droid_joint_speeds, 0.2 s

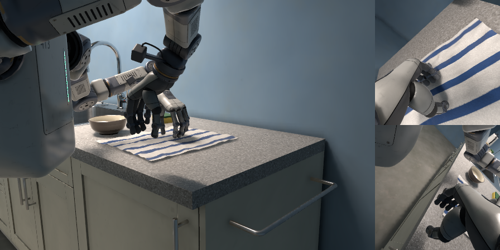R joints 111 -4 -108 95 -33 51 113, 230 151 1021, -1 -1 -100, -78 63 0, 50, tips 15 14 124, 21 79 125, 4 80 125, -12 80 122, -28 82 110. L joints -28 55 55 85 93 -97 -72, 263 485 940, -1 -1 -100, -70 72 0, 50, tips 15 -14 124, 21 -80 125, 4 -80 126, -12 -80 122, -28 -82 110. Torso joints 606. Camera 344 -597 1182, -2 98 -20, 100 2 -2

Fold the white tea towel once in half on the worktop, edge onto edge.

[-0.06, -0.05, 0.08, 0.04, -0.29, -0.20, 0.46, 0.48, 0.000, 0.000, 0.000, 0.000, 0.000, 0.000, 0.000, 0.000, 0.000, 0.000, 0.000, 0.000, 0.000, 0.000, 0.000, 0.01, 0.02, -0.04, -0.04, 0.02, -0.02, -0.06, 0.48, 0.000, 0.000, 0.000, 0.000, 0.000, 0.000, 0.000, 0.000, 0.000, 0.000, 0.000, 0.000, 0.000, 0.000, 0.000, 0.000]
